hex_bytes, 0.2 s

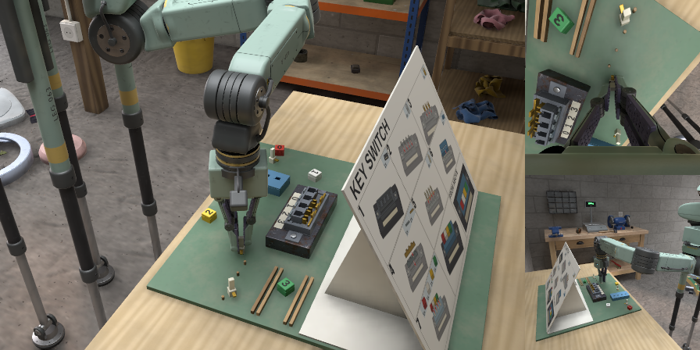R -39 601 663, 0 100 0, -100 0 -4, 7. Base. Camera 642, 0 59 81, 100 1 0

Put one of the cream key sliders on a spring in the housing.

7F87FB7978017FE7F2FFF800800800
